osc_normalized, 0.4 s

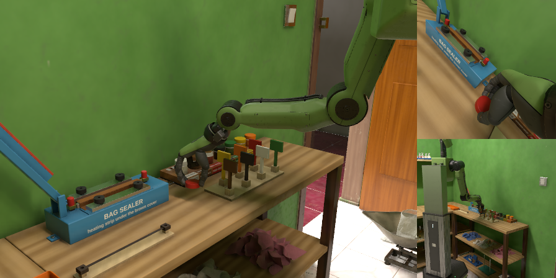R 530 -196 859, -1 2 -100, 99 -13 -1, 36, tips 15 20 124, 24 71 125, 6 71 125, -10 41 58. Base. Camera 222 816 1320, 24 -92 -30, -97 -26 1

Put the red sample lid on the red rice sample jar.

[0.064, -0.521, 0.167, -0.023, 0.003, -0.332, 0.57, 0.000, 0.000, 0.000, 0.000, 0.000, 0.000, 0.000, 0.000, 0.000, 0.000, 0.000, 0.000, 0.000, 0.000, 0.000]
